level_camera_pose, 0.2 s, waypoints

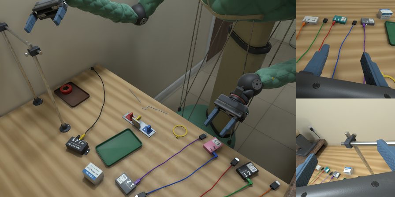R -362 357 718, -5 20 -98, -95 29 11, 110. L 237 639 494, -65 45 -61, -62 15 77, 59. Camera 800, 0 70 71, 100 0 0
R410589430495520402405529511110 L559660373435545439438515577059

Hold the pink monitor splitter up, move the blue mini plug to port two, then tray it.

R410589430495520402405528511110 L562674381448569450441513579059
